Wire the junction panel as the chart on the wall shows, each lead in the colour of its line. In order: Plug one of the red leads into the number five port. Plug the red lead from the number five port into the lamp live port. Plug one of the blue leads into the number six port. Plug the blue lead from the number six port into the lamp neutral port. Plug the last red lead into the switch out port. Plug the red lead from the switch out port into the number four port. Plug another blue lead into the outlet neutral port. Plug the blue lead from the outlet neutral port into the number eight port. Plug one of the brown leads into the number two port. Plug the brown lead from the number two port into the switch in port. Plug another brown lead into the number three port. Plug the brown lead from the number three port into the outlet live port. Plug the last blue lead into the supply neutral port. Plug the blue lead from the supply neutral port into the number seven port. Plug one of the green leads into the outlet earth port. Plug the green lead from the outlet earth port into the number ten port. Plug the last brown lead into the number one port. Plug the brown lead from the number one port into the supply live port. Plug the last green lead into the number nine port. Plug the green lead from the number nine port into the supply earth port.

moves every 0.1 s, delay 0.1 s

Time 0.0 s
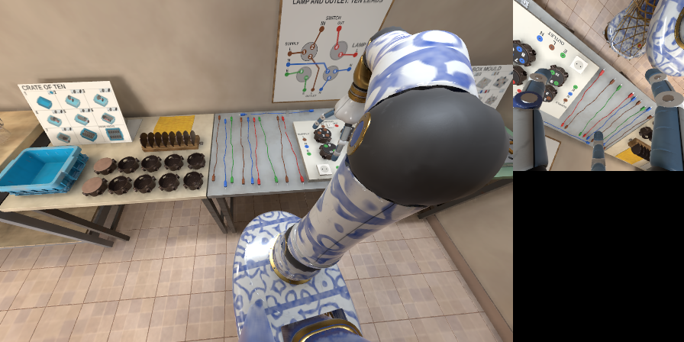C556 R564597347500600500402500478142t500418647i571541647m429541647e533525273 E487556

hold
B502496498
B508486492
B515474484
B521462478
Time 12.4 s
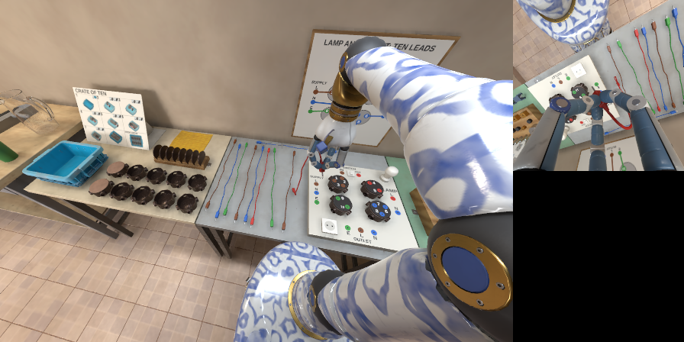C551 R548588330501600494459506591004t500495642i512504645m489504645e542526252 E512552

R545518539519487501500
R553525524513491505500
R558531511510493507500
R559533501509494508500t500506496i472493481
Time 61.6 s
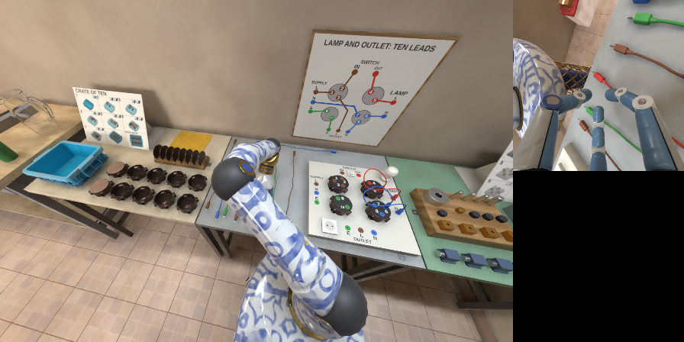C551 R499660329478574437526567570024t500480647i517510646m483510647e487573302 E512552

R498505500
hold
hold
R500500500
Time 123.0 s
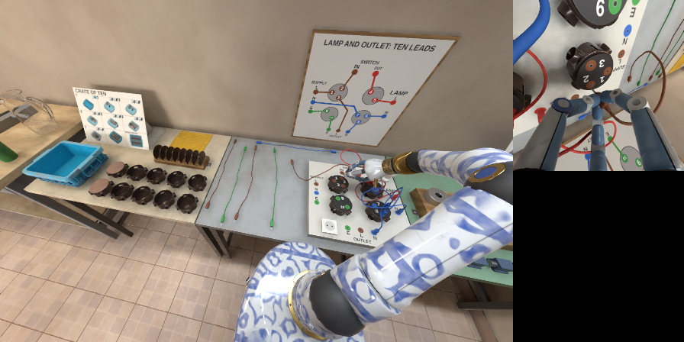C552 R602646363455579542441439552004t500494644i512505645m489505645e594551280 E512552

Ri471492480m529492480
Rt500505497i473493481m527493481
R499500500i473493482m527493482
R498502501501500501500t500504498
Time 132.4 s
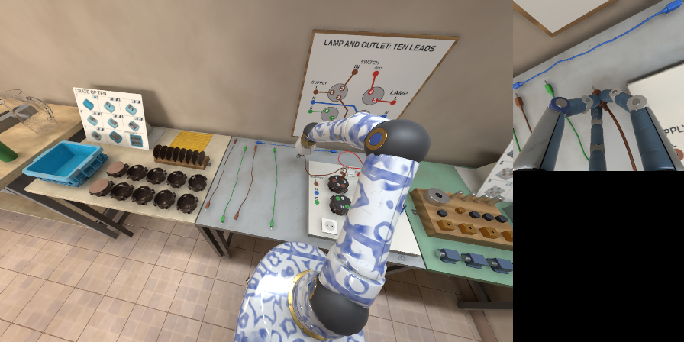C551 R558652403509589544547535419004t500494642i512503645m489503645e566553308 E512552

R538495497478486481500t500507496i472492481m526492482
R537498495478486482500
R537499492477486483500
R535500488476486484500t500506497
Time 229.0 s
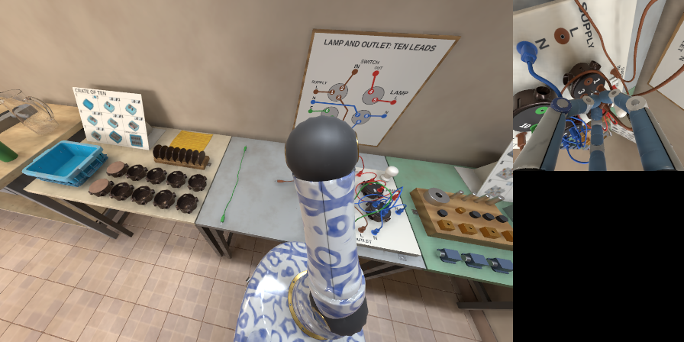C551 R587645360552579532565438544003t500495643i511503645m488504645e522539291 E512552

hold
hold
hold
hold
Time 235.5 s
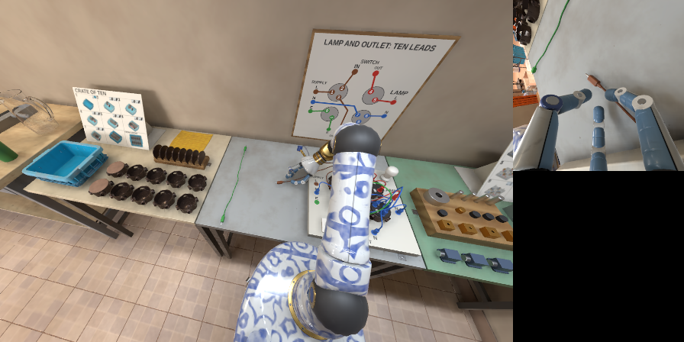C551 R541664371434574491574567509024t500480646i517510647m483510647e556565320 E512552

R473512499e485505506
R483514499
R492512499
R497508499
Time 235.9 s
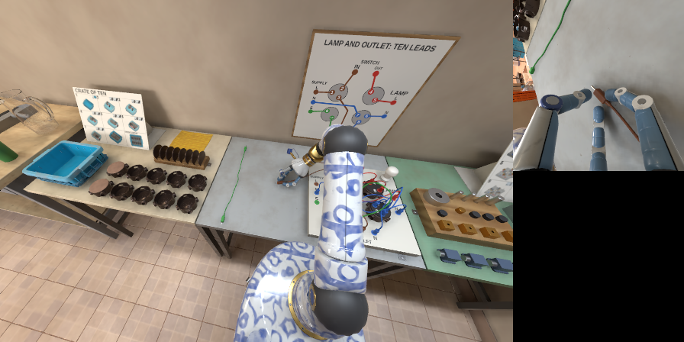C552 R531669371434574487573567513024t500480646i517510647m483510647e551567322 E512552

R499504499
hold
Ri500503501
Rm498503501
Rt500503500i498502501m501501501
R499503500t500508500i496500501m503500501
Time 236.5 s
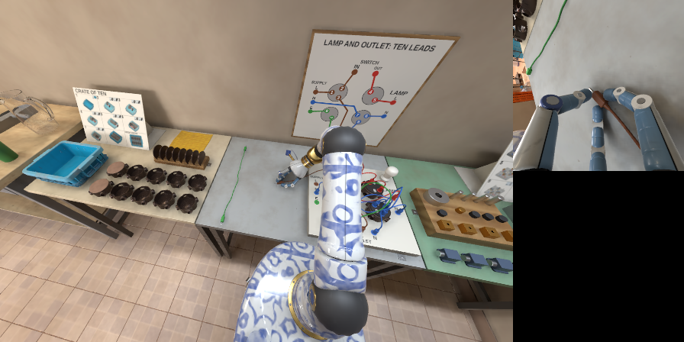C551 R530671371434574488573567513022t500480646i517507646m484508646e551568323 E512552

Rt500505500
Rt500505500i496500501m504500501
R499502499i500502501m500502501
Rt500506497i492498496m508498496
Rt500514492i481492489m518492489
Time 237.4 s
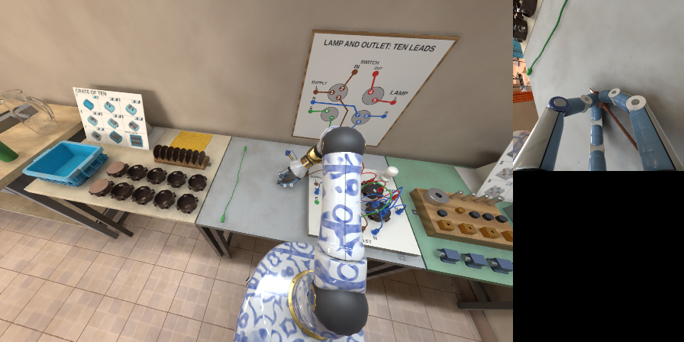C551 R529671371434574488573567513005t500493643i511503645m488503644e551568323 E512552

R501493499t500515491i471488477m530488477
R501488500501500499500t500513492
R502481500503499495500
R505475499505498490500
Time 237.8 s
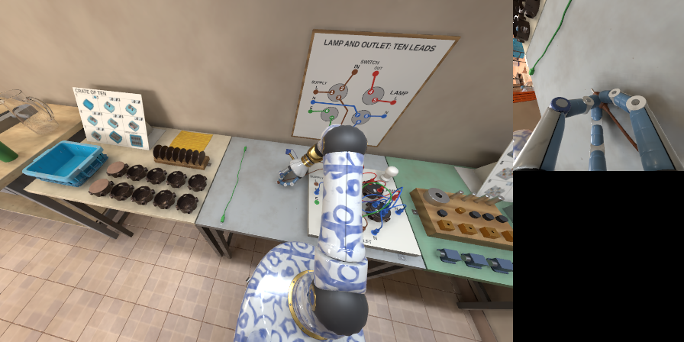C552 R530668370435575488574566513003t500495642i511503645m488503645e551566321 E512552

R510470497509496484500i470488476
R515467496511495480500
R521467494512495476500m531488476
R525469493512494474500
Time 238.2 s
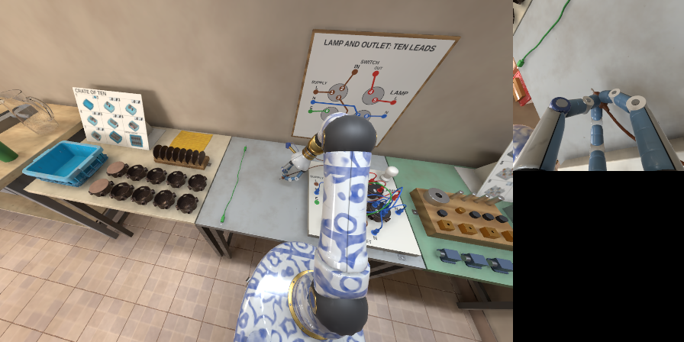C552 R534656370453588495585547524003t500495642i511503645m488503645e544552311 E512552

R527470493512493473500t500512493i469489476m531489476
R528472493511493473500
R529474493510494472500
R531476493509494471500
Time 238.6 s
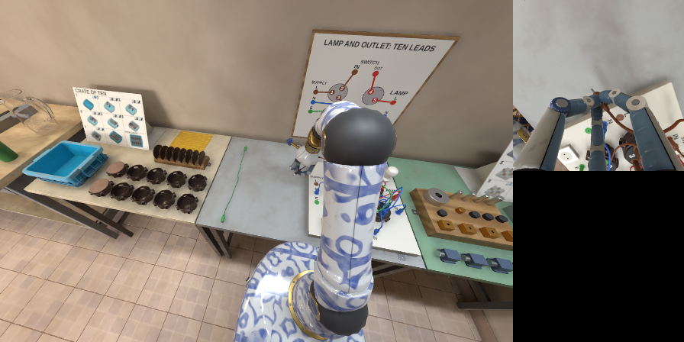C551 R547644367489599510593507537003t500495642i511503645m488504645e536539294 E512552

R532482492509494472500
R533491492508494471500t500511493i468489475m532489475
R529508493507494470500
R521524495507494472500
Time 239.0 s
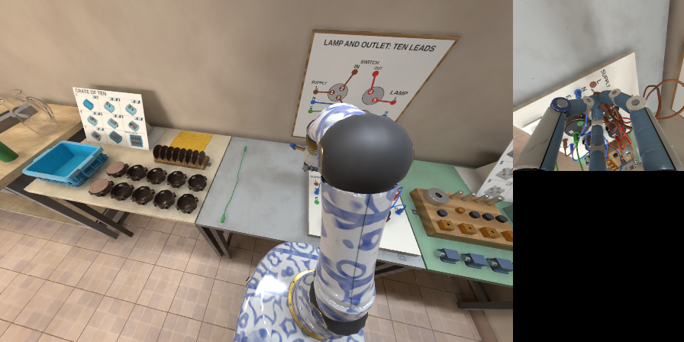C551 R562637364527593523583465543003t500495642i511503645m489504645e529534283 E512552

R512533498505496479500t500510494i468489474m533489474
R507535498503498488500
R505530499
R503521499501500498500
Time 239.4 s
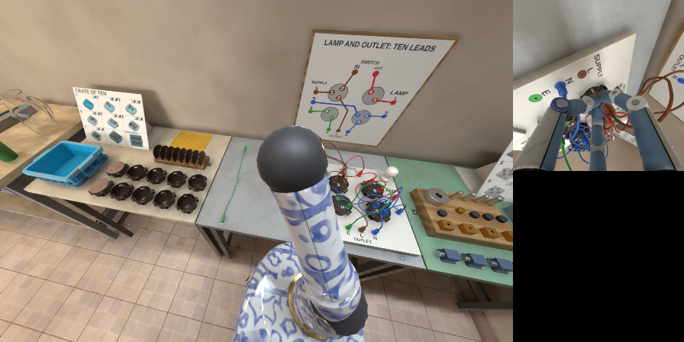C552 R569649362551580532567440544003t500495642i511503645m489504644e510543290 E512552

R501511500t500509495i467489473
R500505500
hold
hold
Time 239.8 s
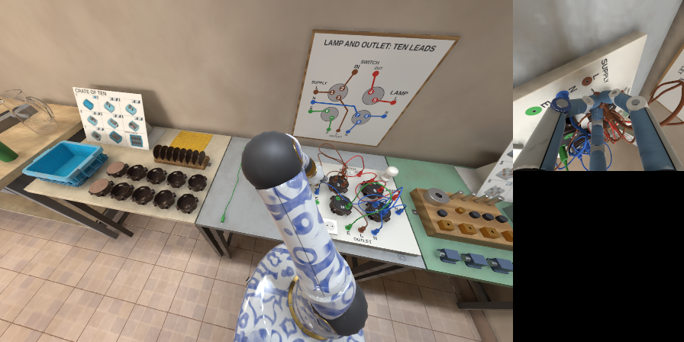C552 R569656362552579532566438544003t500495642i511503645m489504645e505548294 E512552

Rt500508496i467490473m534490474
hold
R500501500
R500505501500499502500
R500508501501498503500
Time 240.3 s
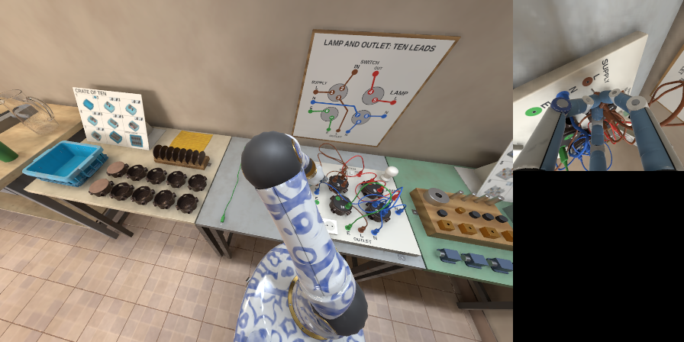C551 R569656362552579532566439544003t500495643i511503645m489504645e505548294 E512552

R500508500
R499506500t500507496m533491474
R500506500t500517489i471486478m529486478
R501506500
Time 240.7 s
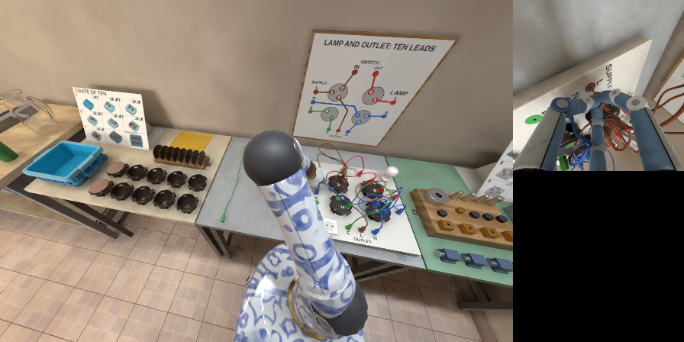C551 R569659363550580534566440544003t500495643i511503645m489504645e506549296 E512552

R500508500
R501510500
R502512501
R502511501
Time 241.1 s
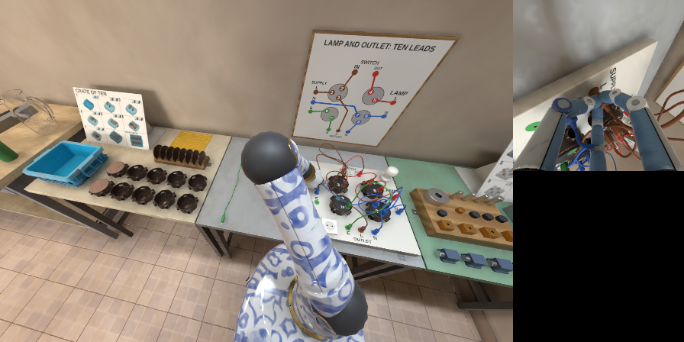C551 R569663363550580534566440544002t500497642i511504645m489505645e505551298 E512552

R502510501
R503509502
hold
hold
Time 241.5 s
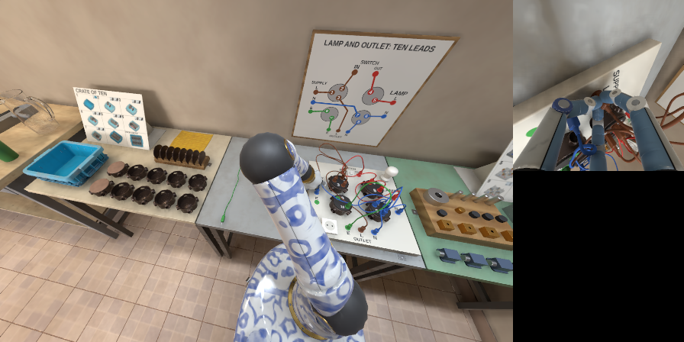C551 R569664363550580534566440544002t500498641i511504645m489505645e504553300 E512552

R503505502499500500500t500513491i471485477
R503504502t500506495i478489484m522488485
R503503502t500493502i493498496m507497496
Rt500484505i505505501m496504501
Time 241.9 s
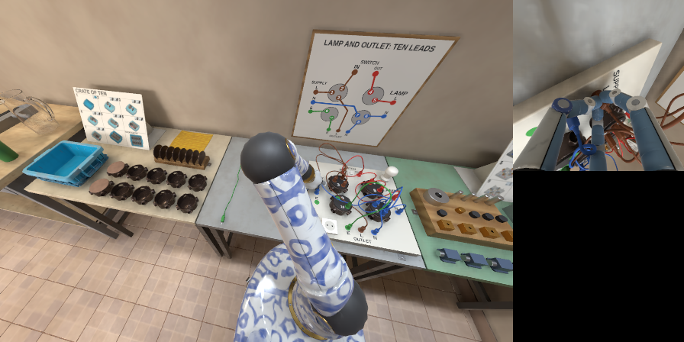C551 R569664363549580534566440545002t500497641i511504645m488505645e505553300 E512552

R502502501t500483506i506507502m494506502
Rt500485505i507508502m494507502
R499498499i504505502m495505502
R496495497t500490503i501501500
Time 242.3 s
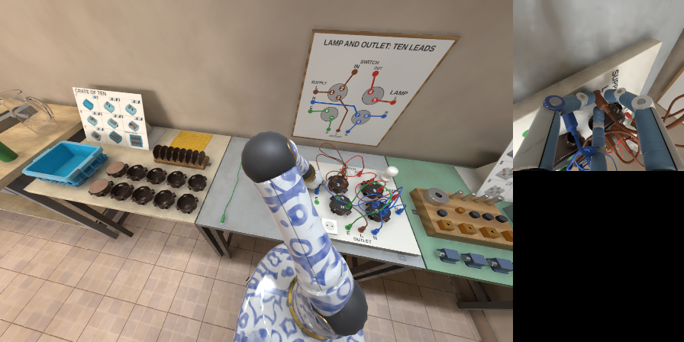C551 R570664363550580534567440545020t500486644i517510646m483510646e505553300 E512552

R491488494t500490503m499500500
R488480491t500492503m501499500
R485470490t500500501
R482463490499500501500t500504499m501498500
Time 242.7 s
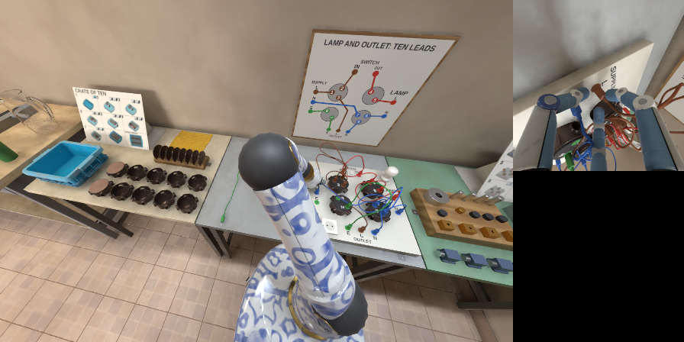C552 R566657360549580534566440545029t500475648i517510646m481511647e504549294 E512552

R471464489491497503500
R459470487482494505500t500503499m501499500
R450484487477492506500
R444498487474491508500
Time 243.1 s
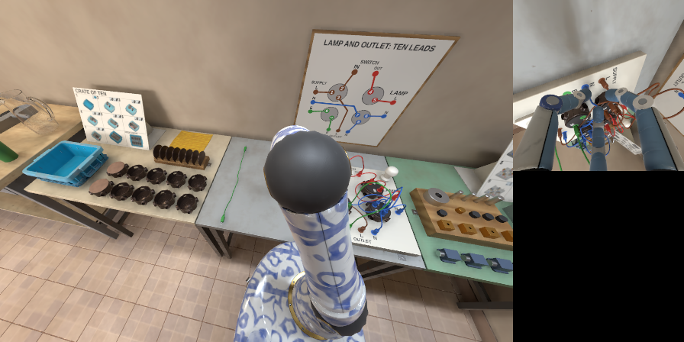C551 R551643355543587523566452558025t500480647i517510646m482510647e513536279 E512552

R441507488473490510500
R441510488473489512500
R441511488474488514500
R442512488475488515500e489520528
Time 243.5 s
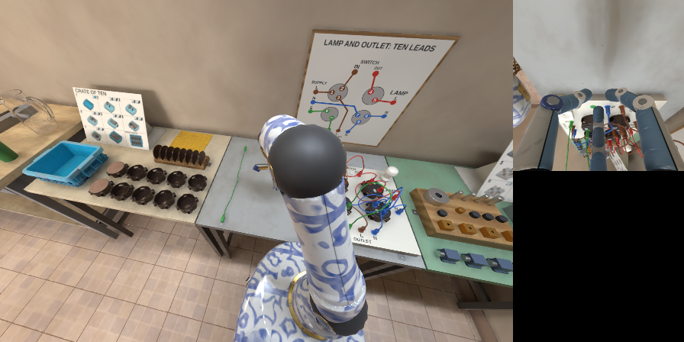C552 R526646348529596494559487580024t500480647i517510646m483510647e515538285 E512552

R441513488476489516500
R441513488476489517500
R441513488477489518500
R442513488478490519500
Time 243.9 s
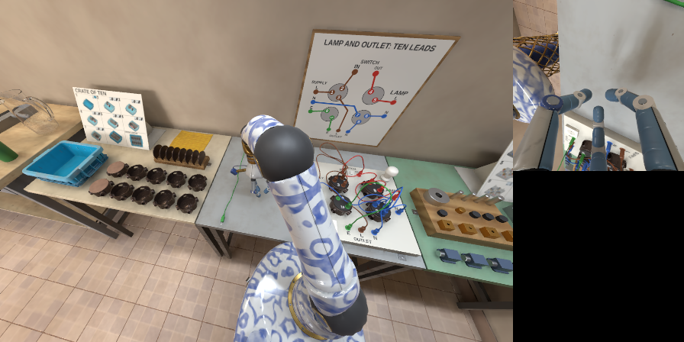C551 R500651342511593464542528586024t500480647i517510646m483510647e510547296 E512552

R442514488478490520500
R443515488479491520500
R449518489484494516500
R458519490490496512500
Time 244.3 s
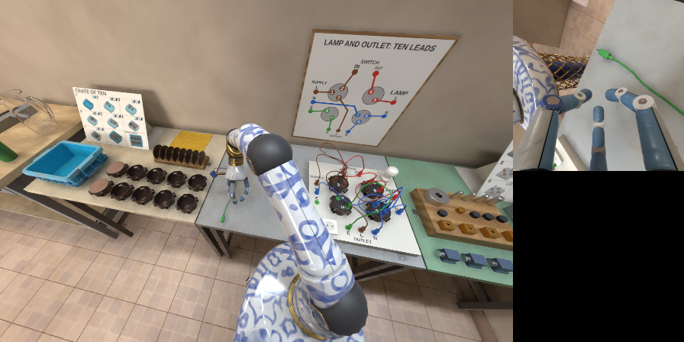C552 R475656336496579438518561577024t500480647i517510646m483510647e506562310 E512552

R472519493
R486517497498500503500
R495511499
R499505500500501501500
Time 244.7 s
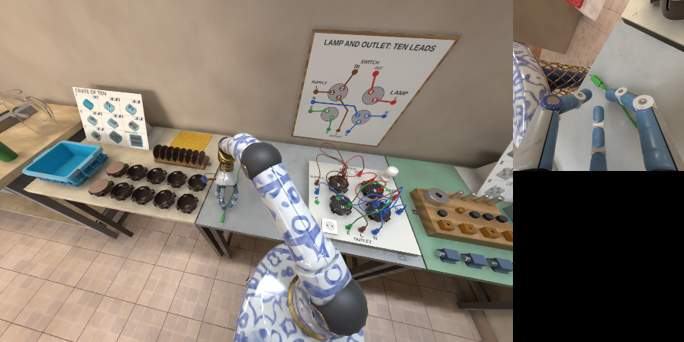C551 R465664334492574433511568573024t500480647i517510646m483510647e503573315 E512552

hold
hold
R497504486
R494508473501501500500
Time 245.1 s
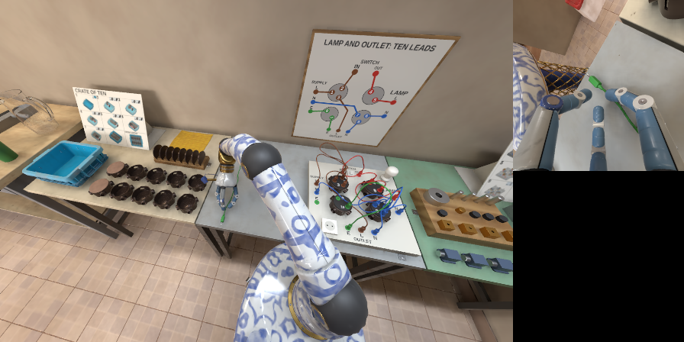C552 R465664333491574433511568573024t500480647i517510646m483510647e503573315 E512552

R494512475
R497514484
R499512492e494503498
R499508496
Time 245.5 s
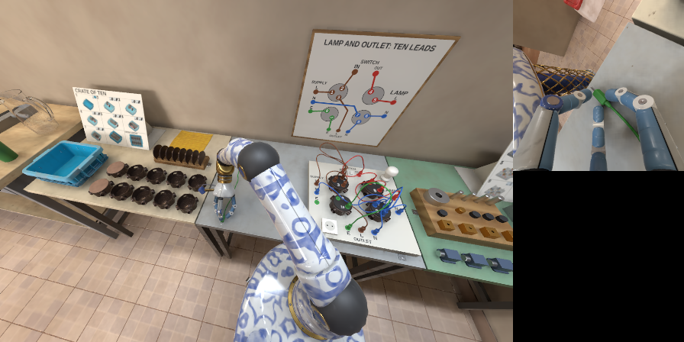C552 R462670324490574434512567573024t500480647i517510646m483510647e501570312 E512552

R500504498
Ri501502501m499502500
Ri501503502m499504501
Rm498504501
Rt500503500i500503502m501502501
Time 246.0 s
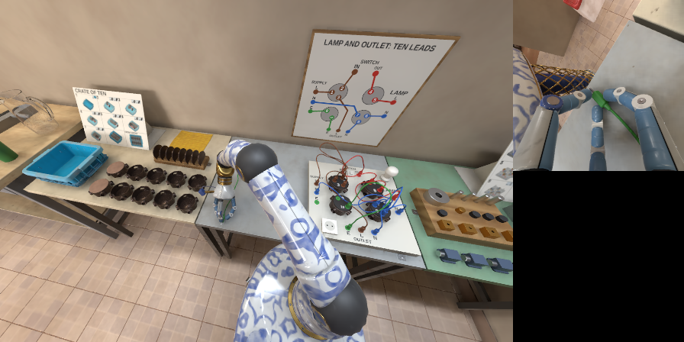C551 R462671323490574434512567573021t500480647i516507645m484507646e500571312 E512552

Rt500505500i497501501m503500501
R500503499t500506500i497500501
Rt500506500i497500501m504500501
R500502500t500505500i497501501m504500501
Rt500506497i493499497m508498497
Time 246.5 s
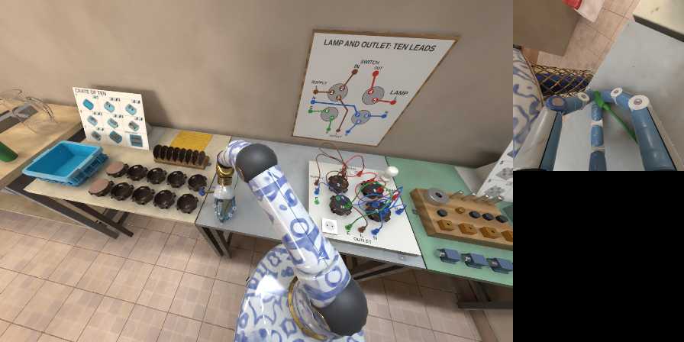C551 R462671323490574434512567573013t500486647i513505646m486505646e500571312 E512552

Rt500515491i481492488m520492488
R500501499t500523484i471487478m529487477
R500499500
R500498501t500519487i472487478m529487477
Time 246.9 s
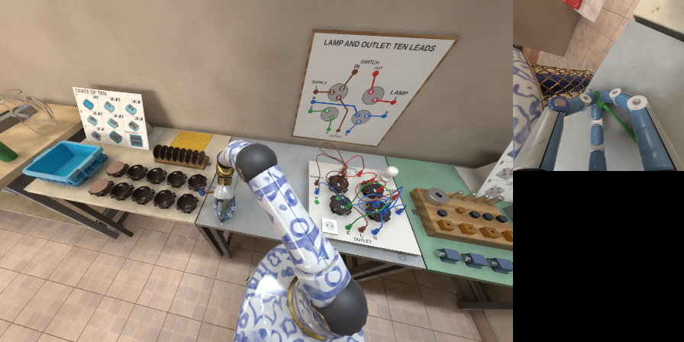C551 R462671323490574434512567573006t500491644i512503645m488503645e500571312 E512552

R500496501t500516490i471487478
R500492501t500514491i471487477m530487476
R500486500500501500500t500512493
R500475501503502499500
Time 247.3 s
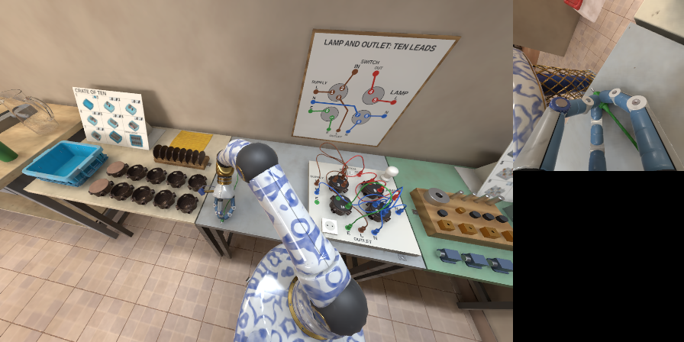C552 R462669323490574434512567573003t500495642i511503644m489503645e500570311 E512552

R501463502507504498500i470488477m530488476
R501450501513508497500
R501442501517511496500
R501436502520514495500i470488476m531489475
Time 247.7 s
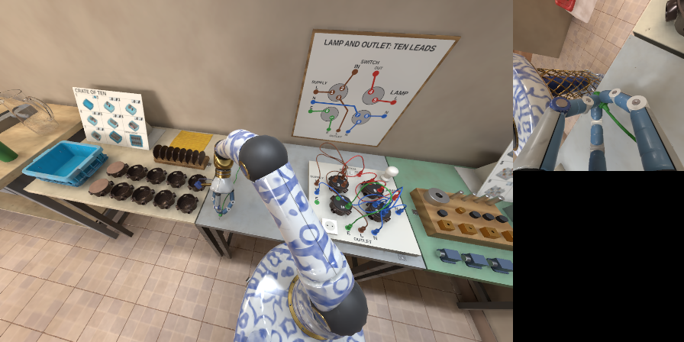C552 R462654324488581443519558579003t500495642i511503644m489503645e504556302 E512552

R500433503521515496500
R501433503521515498500t500511494i469489476
R501433503521516499500
R501432503522516500500
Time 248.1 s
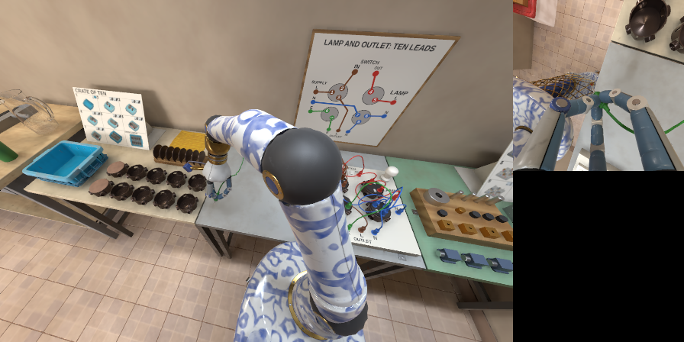C551 R463627326483595474540531586003t500495642i511503644m489503645e515536280 E512552

R503434502521516501500t500510494i469489475m532489474
R513438500519517502500
R524445498515518501500
R535462495503521497500
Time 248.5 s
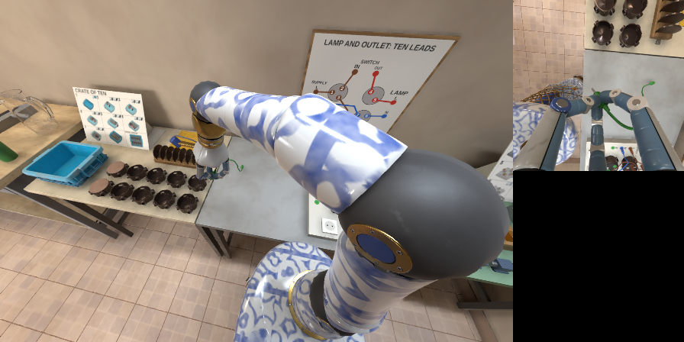C552 R465598328480597509561505579003t500495642i511504644m489504645e531528261 E512552

R542480494490525493500t500509495i468489474m533489473
R546494495484527490500
R548502494484527489500
R551508495487525487500
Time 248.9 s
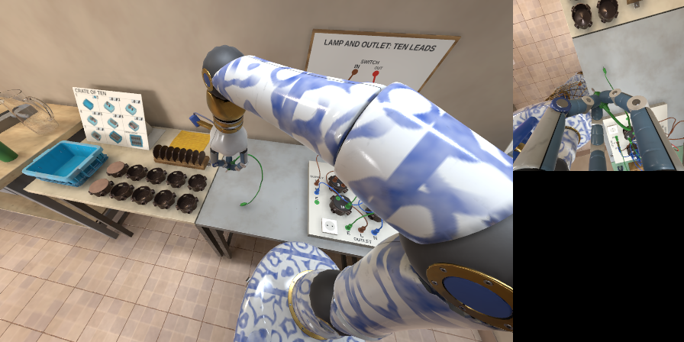C552 R483587326491599509585503553003t500495642i511504644m489504645e539526256 E512552

R555513498490522486500t500508496i467489473
R557521502493517486500t500507496m534490472
R559527506496512486500
R558530509498509486500
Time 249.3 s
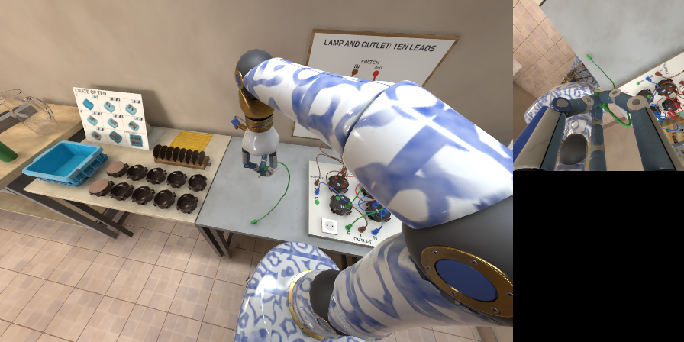C551 R506593325509599495597492523003t500495643i511504644m489504645e540526257 E512552

R557533510499508486500
R556533510500508486500
R556533511501509486500t500506497i467490473m534490473
R557533511501509486500
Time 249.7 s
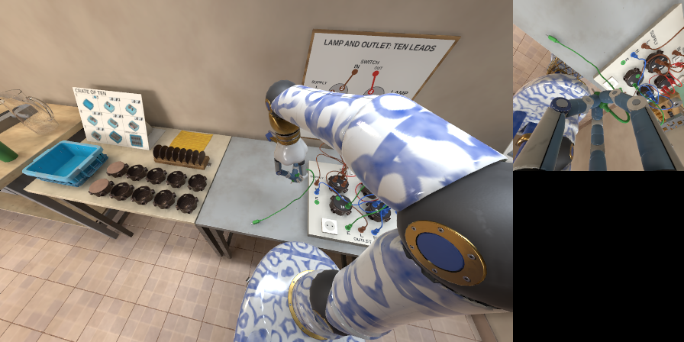C552 R531606329527596491596474510003t500495642i511504644m489504645e539527259 E512552

R558534511501508485500
R557534511502507485500e484506525
R557534510503508486500t500505498m534490472
R555534510503507486500
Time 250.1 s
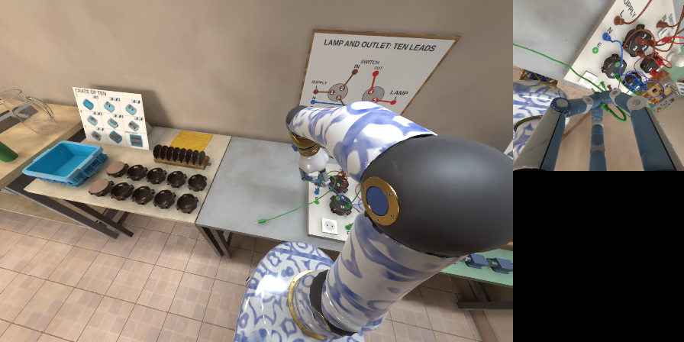C551 R556620334544589488589455497003t500495643i511504644m489504645e535528268 E512552

R554535510503507486500
R546537509502505489500
R534537506502502493500t500504498i466490472m535491471
R520531502
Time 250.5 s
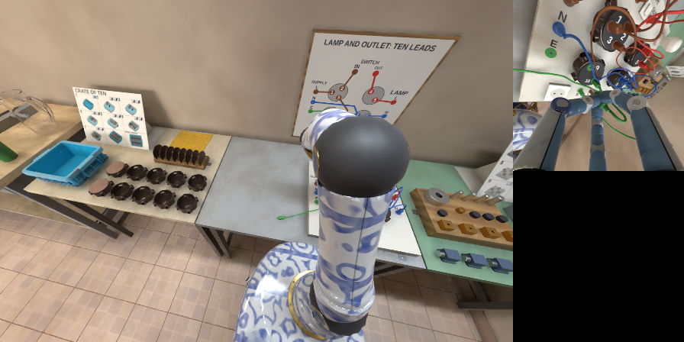C552 R579635338558580485579440486003t500495643i511504644m489504645e528535284 E512552

R508523500t500503499m534491472
R502514499500500500500i467491473
R501506499i466491473
Rt500503499i466491472
